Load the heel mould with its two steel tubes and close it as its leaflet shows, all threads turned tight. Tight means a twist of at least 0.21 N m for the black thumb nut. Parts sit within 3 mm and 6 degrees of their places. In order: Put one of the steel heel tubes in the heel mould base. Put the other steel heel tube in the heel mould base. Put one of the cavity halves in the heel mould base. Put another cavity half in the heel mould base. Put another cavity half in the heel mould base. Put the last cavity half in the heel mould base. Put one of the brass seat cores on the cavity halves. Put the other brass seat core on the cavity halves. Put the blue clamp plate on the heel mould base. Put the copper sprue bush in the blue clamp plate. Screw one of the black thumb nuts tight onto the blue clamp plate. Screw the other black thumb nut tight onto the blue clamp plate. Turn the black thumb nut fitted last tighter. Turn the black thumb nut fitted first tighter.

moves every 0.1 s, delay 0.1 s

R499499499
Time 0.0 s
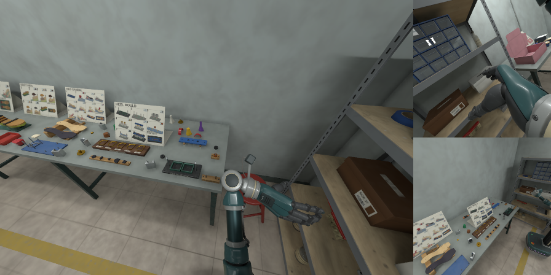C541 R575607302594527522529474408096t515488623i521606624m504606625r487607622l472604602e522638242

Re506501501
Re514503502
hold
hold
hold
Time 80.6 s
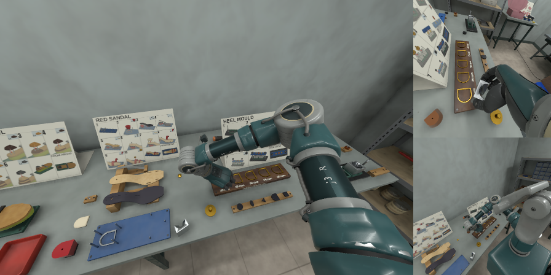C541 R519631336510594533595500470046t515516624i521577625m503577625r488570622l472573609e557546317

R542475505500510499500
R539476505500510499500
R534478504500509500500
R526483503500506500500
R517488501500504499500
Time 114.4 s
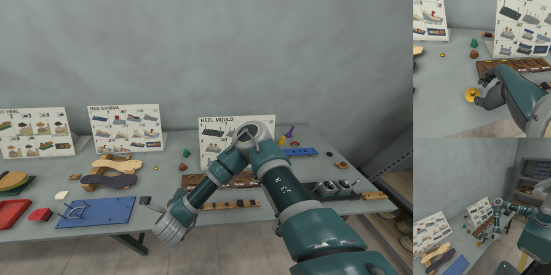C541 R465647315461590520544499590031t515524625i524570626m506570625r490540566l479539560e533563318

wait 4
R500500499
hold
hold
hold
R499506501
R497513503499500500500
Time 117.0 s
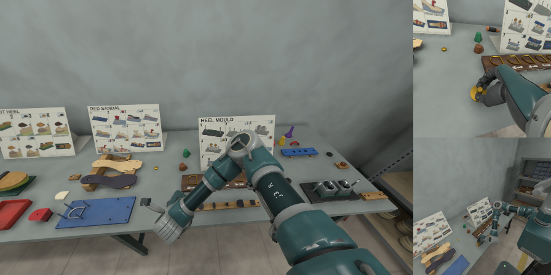C541 R462658318461590519544500590012t515532625i524558626m507561626r490540566l479539560e529570317

Rm500495500
Rt500504499i499497499m499500500
Rt501509498i499494499m500499499r500500499l500500499
Rt501513497i499492498m500497498r500500497l501500497
Rt501514496m500495497
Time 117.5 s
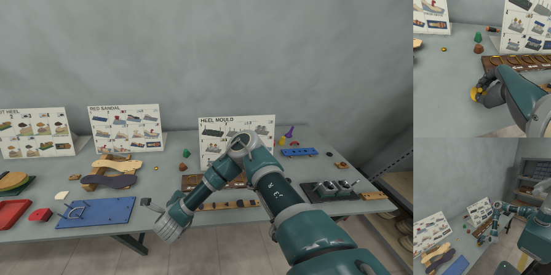C541 R462658318461590519544500590010t515531624i524556626m506557625r490540566l479539560e529570317

Ri498492497r500500497l501501497
Rm499495498r500500497l501500497
hold
R500498499r500500497l500500498
R500490500
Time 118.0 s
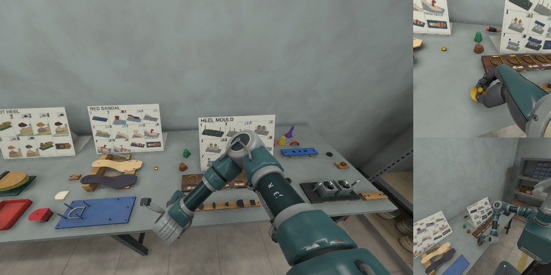C541 R462658318461590519544500590008t515533624i524555626m506557625r490540561l479539555e529570317

R503480501500502500500r500501497l500500498
R512470504500506500500
R524465507500508500500r500501498l500501498
R535469512500509500500
R543477516501510501500
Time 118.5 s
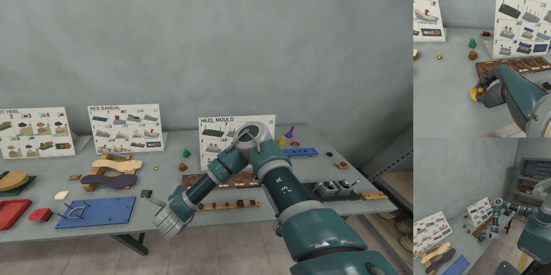C541 R467647320463590521550500587008t514533624i524555626m506557625r490541558l479540552e535563318

R548485518500510500500r499501499l500501499
R550489519500510500500
R550492518500511500500
R549493517500511500500r500502499l500501500
R549493516500510499500e541486488
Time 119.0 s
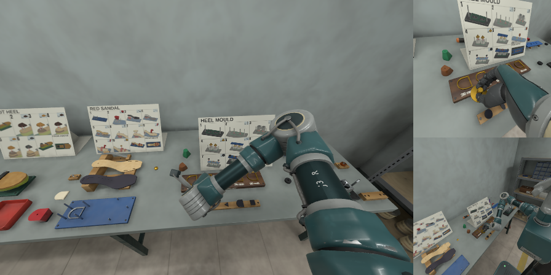C541 R492639330466590528565501576008t514533624i524555626m506557625r490542556l478541551e558554317

R550493515500510499500e540488485
R551493514500510500500e542490481
R552493512500510500500e541489479
R552493510500511500500e544497475
R552492510501511499500e548505470
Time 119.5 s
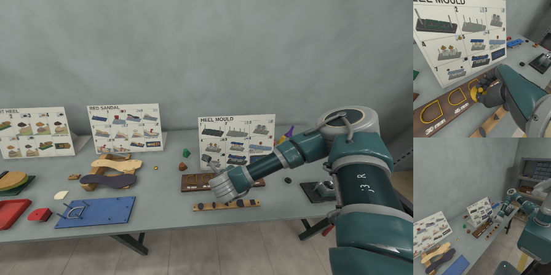C541 R517635338472590533577501564008t514533624i524555626m506557625r490543556l478542551e580547308

R552494508500510499500e546510466
R552493507500510500500e543509463
R552493505501511500500e540511461
R553492504501511499500e537510459
R553493502500510499500e531504460
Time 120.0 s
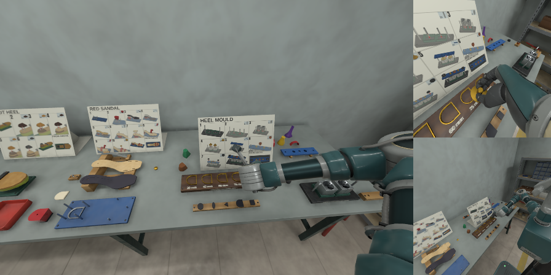C541 R548632343479590538589501546008t514533624i524555626m506557625r490543556l478542551e603552290

R553493501500510500500e526501461
R553492499501510500500t503512497m500494497
R553492498501511500500
R553493496500511500500
R552493495500510499500
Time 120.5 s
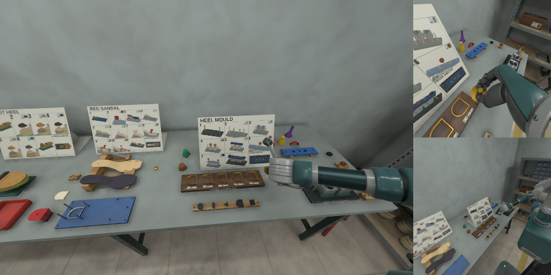C541 R574629344486590541595500531008t514533624i524555626m506557625r490543556l478542551e617553269

R552492494500510499500
R553492493500511500500
R553493491500511500500
R552493490501510499500
R552494489501510499500
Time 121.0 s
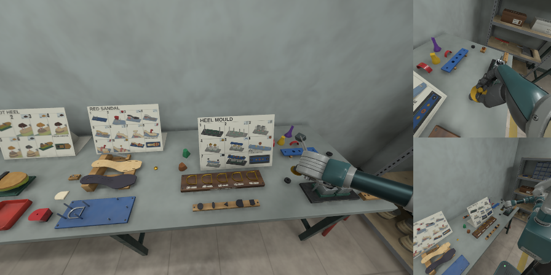C541 R605626341495590543600501510008t514533624i524555626m506557625r490543556l478542551e623556251

R552495488500511500500
R551500488500511500500
R549507488500510500500
R540518490500509499500
R529526492500509499500
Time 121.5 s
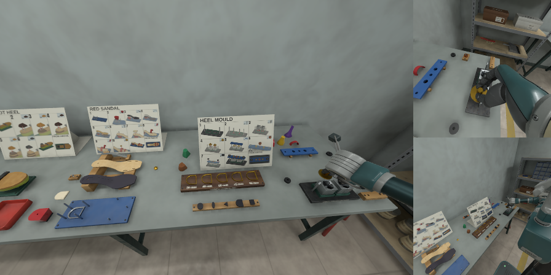C541 R633626336503590543600501491008t514533624i524555626m506557625r490543556l478542551e624558240

R515527496500506500500
R505522498500503500500
R500511499
R499503498
hold
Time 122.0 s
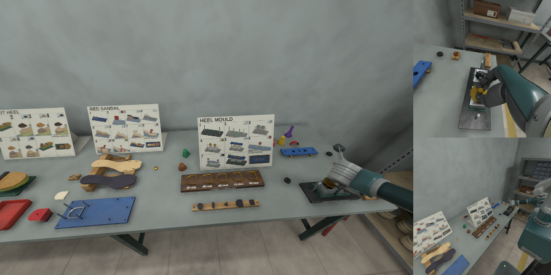C541 R642638334507590543598500482008t514533624i524555626m506557625r490543556l478542551e624558244

hold
hold
hold
R498498499
R498497499
hold
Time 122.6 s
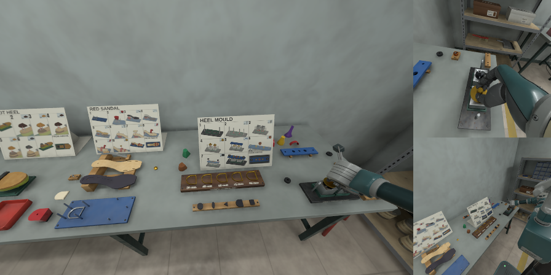C541 R642638334507590543598500482008t514533624i524555626m506557625r490543556l478542551e624558244

hold
hold
R500502499499500500500
R500505498498500501500
R499506498
R499505499499500500500
